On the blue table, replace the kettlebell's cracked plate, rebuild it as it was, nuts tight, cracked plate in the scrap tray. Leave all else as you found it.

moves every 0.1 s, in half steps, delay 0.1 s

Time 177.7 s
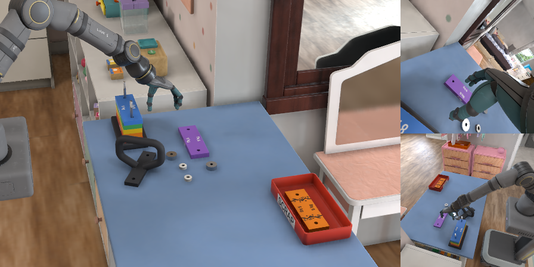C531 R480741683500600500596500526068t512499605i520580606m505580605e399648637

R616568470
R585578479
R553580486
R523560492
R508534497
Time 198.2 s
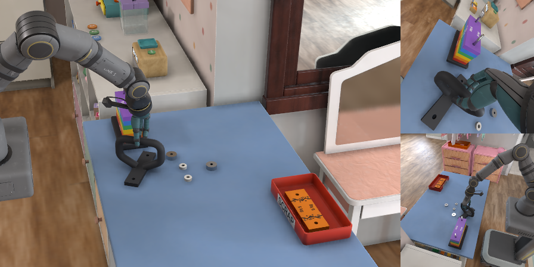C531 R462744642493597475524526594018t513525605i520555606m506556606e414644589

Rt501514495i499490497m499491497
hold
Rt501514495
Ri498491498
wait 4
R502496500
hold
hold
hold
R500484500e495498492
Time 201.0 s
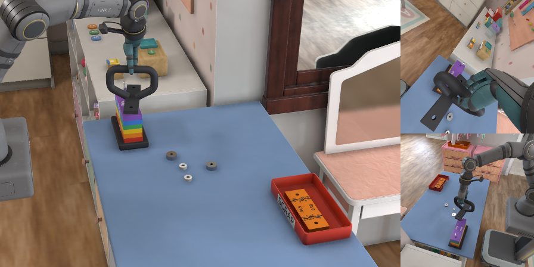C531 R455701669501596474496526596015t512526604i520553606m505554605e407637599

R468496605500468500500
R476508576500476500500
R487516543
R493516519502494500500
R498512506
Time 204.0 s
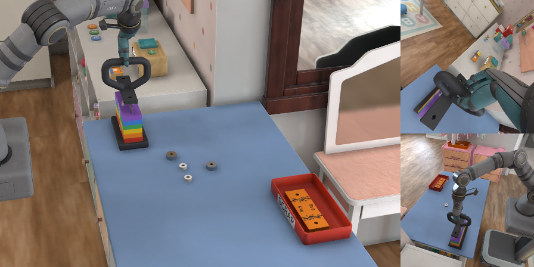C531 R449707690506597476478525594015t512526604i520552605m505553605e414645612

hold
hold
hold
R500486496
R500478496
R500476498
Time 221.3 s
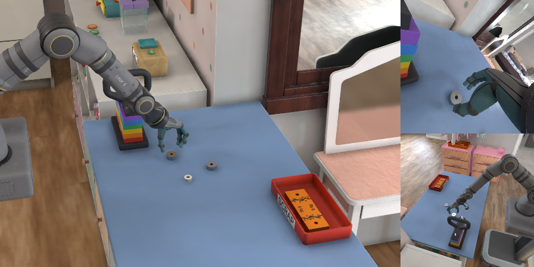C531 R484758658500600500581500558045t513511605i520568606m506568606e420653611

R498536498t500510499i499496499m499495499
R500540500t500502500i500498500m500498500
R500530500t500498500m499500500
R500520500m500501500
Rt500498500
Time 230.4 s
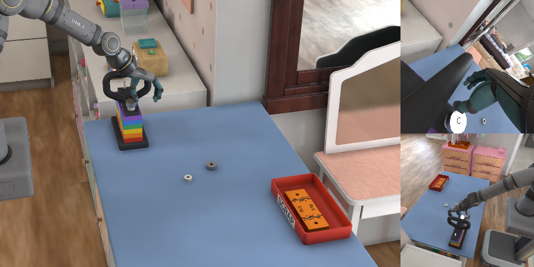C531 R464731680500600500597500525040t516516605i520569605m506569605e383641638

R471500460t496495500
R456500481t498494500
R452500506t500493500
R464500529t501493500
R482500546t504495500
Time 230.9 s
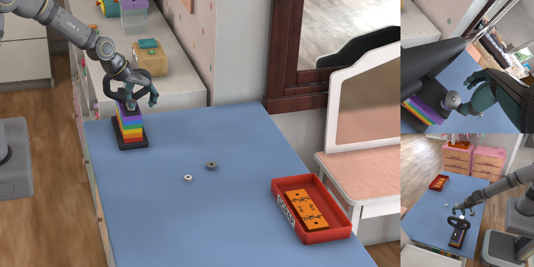C531 R460732673500600500597500526043t508513604i520569605m506569605e380637634

R508500548t506498500
R531498540t507502501
R548498518t505505501
R552498492t501507501
R542500469t499507500
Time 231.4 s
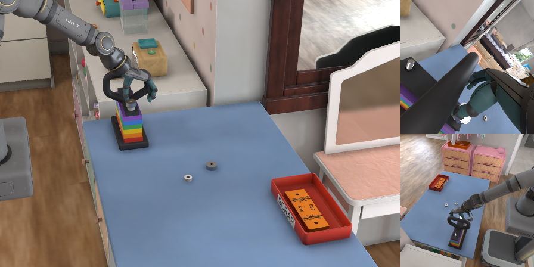C531 R460732681500600500597500526052t516504604i520569605m506569605e380640638

R522500450t495506500
R496500448t492502500
R470502456t490497500
R456502480t493493500
R450500506t496491500
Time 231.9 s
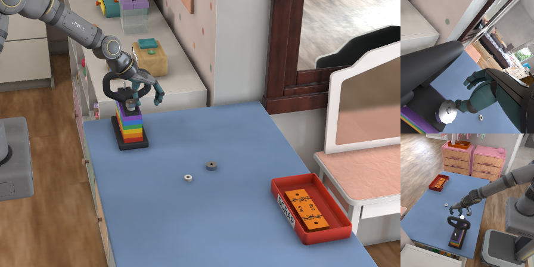C531 R464732674500600500597500525038t513518604i520569605m506569605e383638635

R462500527t500491500
R482498544t503493500
R508498548t505497500
R531500540t506500501
R546500518t505504501
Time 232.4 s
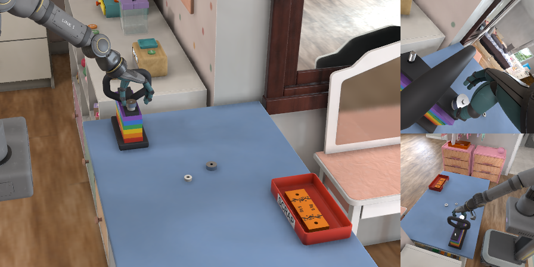C531 R457732679500600500597500526053t509504604i520569605m506569605e378639637

R552500492t502507500
R542498469t500508500
R524498450t496508500
R498500446t491504500
R472500456t490499500
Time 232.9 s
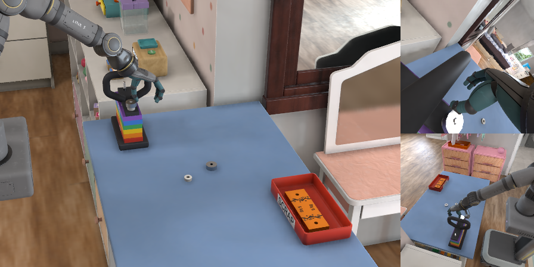C531 R465732678500600500597500525042t520514604i520569605m506569605e384640637

R456500478t493495500
R450500504t496493500
R459500517t500493500
R475500518t503494501
R489500511t505497501
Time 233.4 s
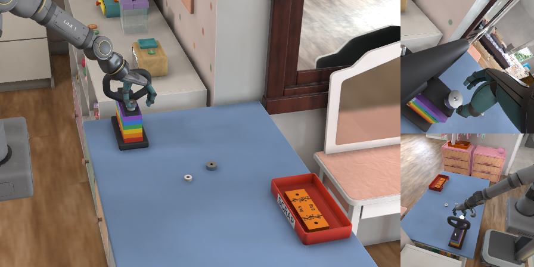C531 R458732674500600500597500526046t506511604i520569605m506569605e379637635

R498500504t505499501
Rt505501500
Rt504502500
Rt503503500
Rt502503500
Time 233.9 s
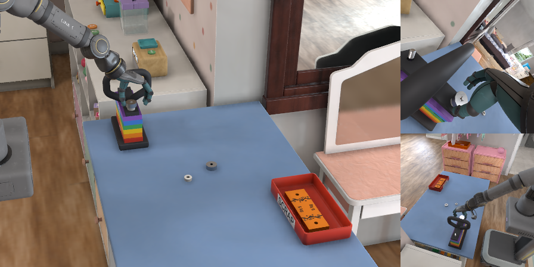C531 R457732676500600500597500526050t513507605i520569605m506569605e378638636

R502500502t501504500
R505500516
R513500531t500504500
R527498534t500505500
R542498525t500506500
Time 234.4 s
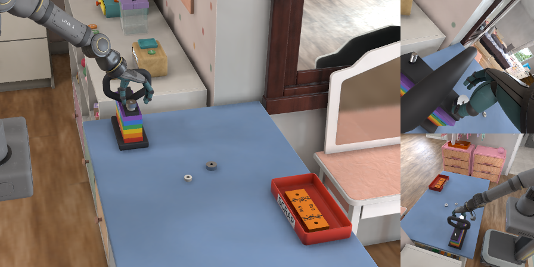C531 R457732679500600500597500526049t514507605i520569605m506569605e378638637

R550498502
R549498480t498506500
R531500459t496504500
R510500449t495501500
R484500453t495498499
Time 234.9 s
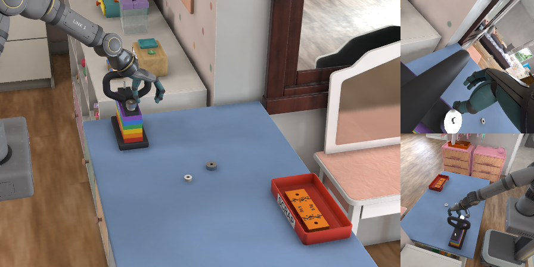C531 R465732678500600500597500525041t515515605i520569605m506569605e384641637

R465500465t496496500
R455500490t498494500
R453500512t500493500
R458498526t502494500
R464498527500498500500t504499500i500497500m500497500
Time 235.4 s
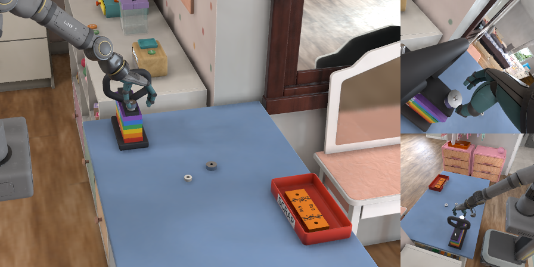C531 R458732674500600500597500526046t508510604i520569605m506569605e380637635

R475500510500484500500t505507500
R483504493500470500500t503515499i499494500m500495499
R493504487500454500500t503521497i499492499m499492498
R497502490500446500500t500497500i500501500m500501500
R502498494500442500500t500491501m500503501
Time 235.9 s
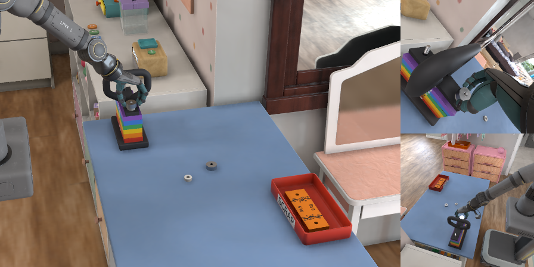C531 R453733675500600500591500542027t514522603i520561605m505562604e380635631

R504496498500442500500t499488501e579488413
R504494498500440500500t500495500
R502494500502436500500t500499500e581508409
R502494500502434502500
R502494502502432502500
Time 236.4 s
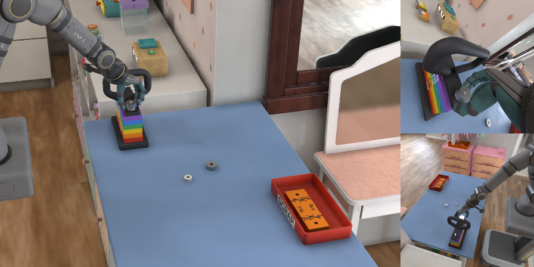C531 R453733675500600498566501575042t513512604i520566605m505566605e395633614

R502496502502422502500
R502496502502402502500
R504496500504402502500
R506494498504430500500
R504496496504464500500
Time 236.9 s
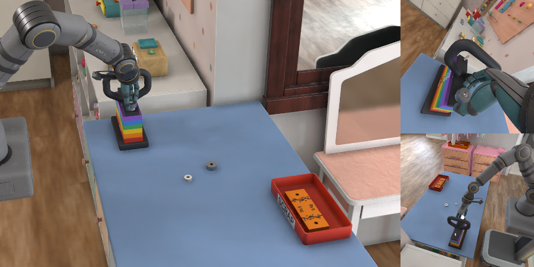C531 R454732675500600499512501599042t513512604i520566605m505566605e412642598

hold
Rt500505500i500495500m500495500
R500500500
Rt500505500i500495500m500495500
Rt500504500i500496500m500495500
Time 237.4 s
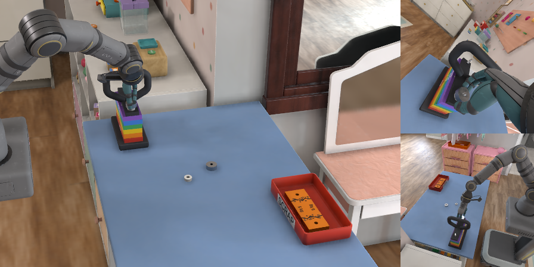C531 R454732675500600500502500600034t513516604i520562605m505562605e416645595

Rt500504500i500496500m500495500
Ri500496500m500495500
Rt500504500i500496500m500500499
R500500498t500502500i500499500m500498499
Rt501510498i499496499m500494498
Rt501517495i499493498m500490497
R500500498500514500500t501513497i499494499m500492498
R500500500500546500500t501513497i499493499m500491498
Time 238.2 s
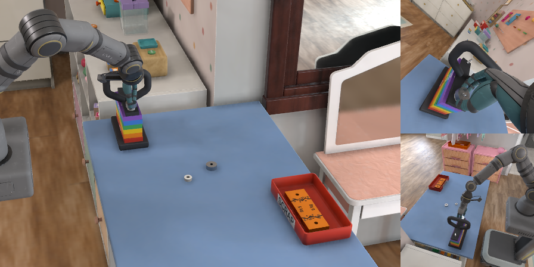C531 R454732675500600500502500600025t513521604i520558605m505558605e416645595

R498500500498576500500
R498502498498594500500t502515496i499492498m499490497
R500502498500596500500t502518495i499491497m499490496
R500500498500586500500t503520494m499489496
R500500498502574500500
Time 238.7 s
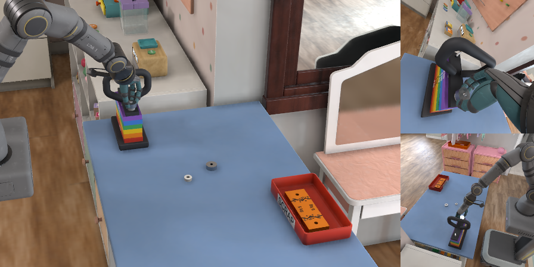C531 R454732675500600499547501588024t512521604i520557605m505557605e405636604

R500500498500564500500
R500500498500562500500
R500500498500562500500e415506589
R500498498500562498500
R500500498498570498500e413528589
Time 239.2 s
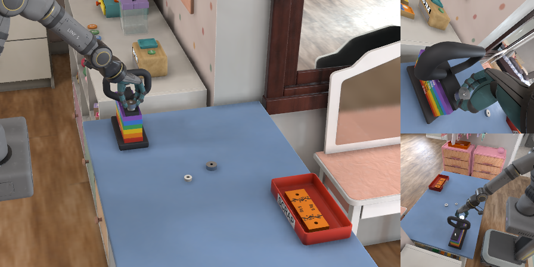C531 R454732675499600500582501557023t512521604i520557605m505557605e388633623

R502500498498582498500
R502498498498594498500
R502498498498602496500
R502496498498606496500
R502496498500606498500t506519495i498490498
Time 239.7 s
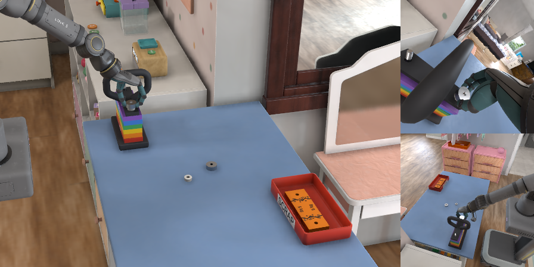C531 R454732675499600500600501504023t510522604i521557605m505557605e371641641

R502498500500588498500
R500498500500556498500t509519494
hold
R500498498
Rt511520494i497491497
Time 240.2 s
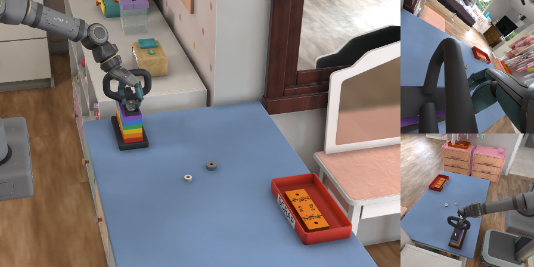C531 R454732675500600500588500453023t508521604i521556605m505557606e366653651

hold
Rt509516496i498493498m500492497
Rt502505499i500497499m500497499
Rt499500500i501500500m500501500
Rt499499500i500501500m500501500
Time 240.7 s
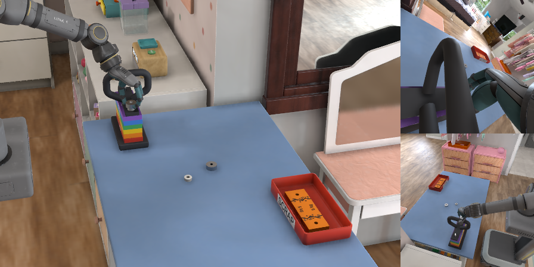C531 R454732675500600500588500452025t509520604i521557605m505557606e366653652

R502498498500492500500t500498500i500502500m500502500
R502500498500458502500t500498500i500502500m500502500
R502500498500416502500t501495500i500505500m500506500
R502500498500386502500t502491500i499510500m500510499
R500500498500378500500t503493500m500508499
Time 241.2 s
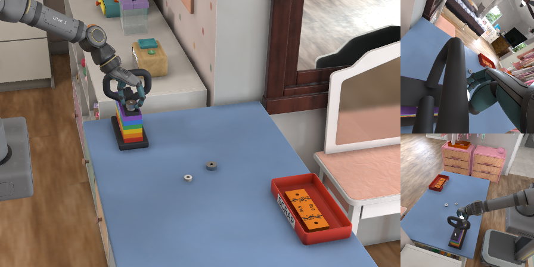C531 R454732675499600500597501477034t509516604i522561605m505562606e366649649

R500498500502408498500t503495500
R500496500502448498500
Rt501499500
Rt501505500i499497500m500497500
Rt501506500i499495500m500495500
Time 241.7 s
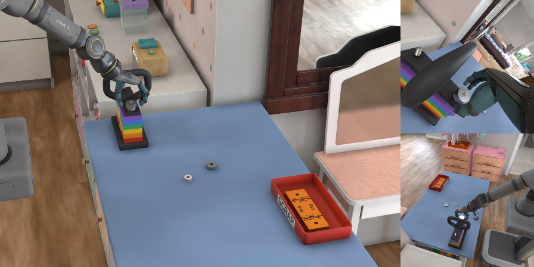C531 R454732675500600500597500526047t512510604i521569605m505569605e375637635

Ri500495500
Rt500504500i500495500m500495500
Rt500504500i500495500m500495500
Ri500495500m500495500
Rt500504500i500495500m500495500
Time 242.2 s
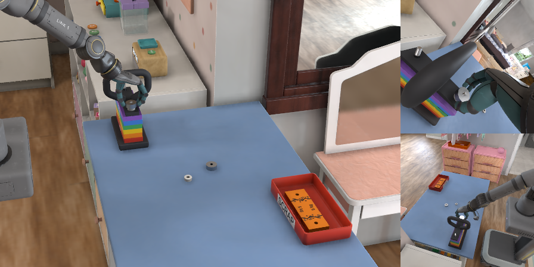C531 R454732675500600500597500526032t513517604i520561605m505561605e375637635

Rt500504500i500495500m500495500
Rt500504500i500499500m500495500
Rt500503499i500498499m500499499
Rt501511497i499494498m500496498
Rt501517496i499491498m500493497
R500500498500504500500t501516496m500492497
R500500498500528500500t501516496i499491498m500491497
R502500498500556500500t501517495i498490497
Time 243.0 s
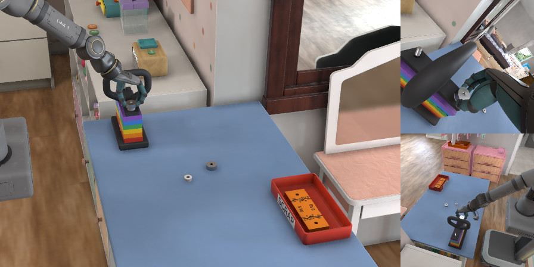C531 R454732675500600500597500525024t513521604i520558605m505558605e375637635

R500498498500578500500
R500498498500588500500t503519494i498490497m499489496
R502498496500592500500t506519495
R500498494500588500500t509518495
R500498500500564498500m500492497
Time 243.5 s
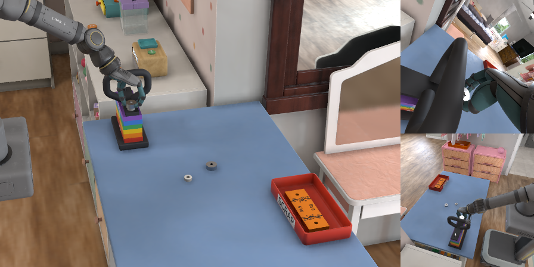C531 R454732675499600500597501477022t508522604i521557605m505556604e366647647

Rt510519495i498490498
hold
Rt513518494i498490497
hold
hold
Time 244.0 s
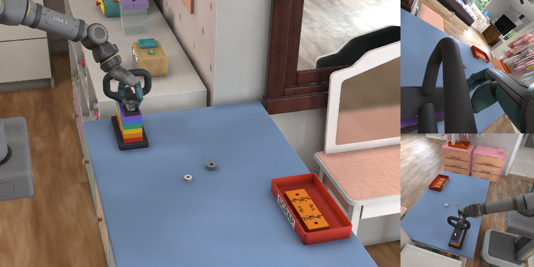C531 R454732675501600500588500452021t506523604i521556605m505556604e365654652

Rt507509498i499495499m500496499
Rt499500500i500500501m500499500
Rt500499500i500501500m500501500
R502500500500492502500t500499500i500501500m500501500
R502500500500456502500t501498500i500502499m500502499
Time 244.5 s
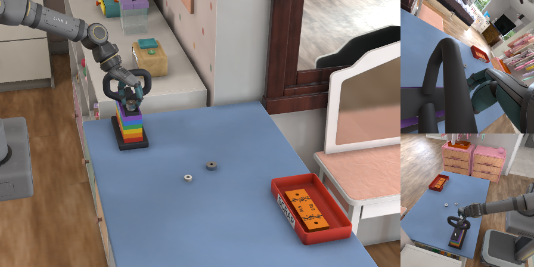C531 R454732675501600500587499452024t505521603i521558606m505557605e365654652

R502500498500416502500t501497500i500503500m500502500
R502500498500384502500t504491501i499508500m500509500
R500500496500378500500t505490501i499509500m500511501
R500498500502408498500t505492501m500508501
Rt503496500
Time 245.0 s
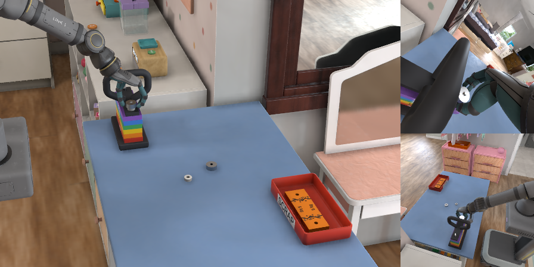C531 R454732675499600499600501503039t509514604i520565605m505565605e370642642

Rt502499500m500501500
hold
hold
hold
R502478496
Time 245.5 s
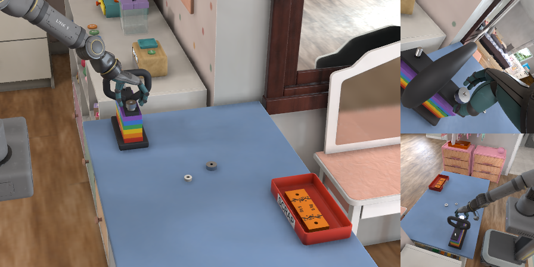C531 R454732675500600500597500526046t512510604i520568605m505569605e375637636

R505460494
R518454480
R535468463t500503500i500497500m500497500
R557500439i500499500m500499500
R576528420t501509499i499496500m500496499
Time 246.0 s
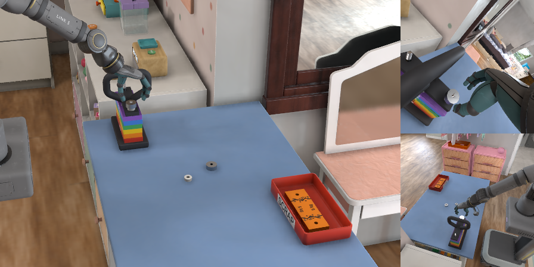C531 R457726672500600500597500525044t512511604i520567605m505568605e375634632

R587548409500498500500t500503500i500497500m500496500
R592556402t501506499i500496499m500496499
R594558402t500499500i500499500m500499500
R594558400
R594558400
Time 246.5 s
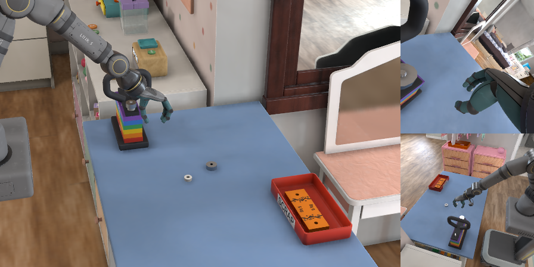C531 R474736654500600500596500526034t513517604i520564605m505564605e393636625

R594558398500500500500
R592562402
R585566409
R564572429
R542570452
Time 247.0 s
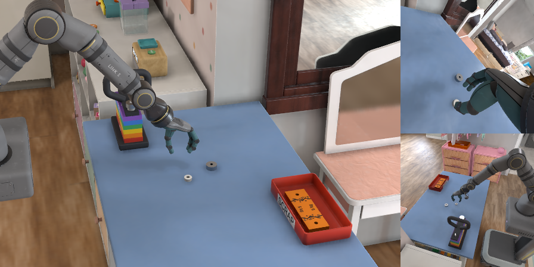C531 R492749635500600499596500527036t513515604i520564605m505564605e413645612

R520554476
hold
hold
R500502498
hold
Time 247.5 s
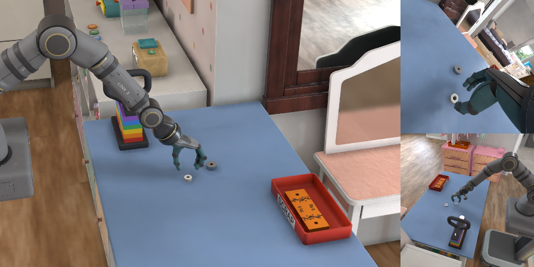C531 R496757631500600500596500527036t513515604i520564605m505564605e420652607

hold
R500514500i500499500m500499500
R500530500t500504500i500498500m500498500
R500544500t500501500
R500548498t500501500i500499500m500499500
R500536498t500505500i500497500m500498500
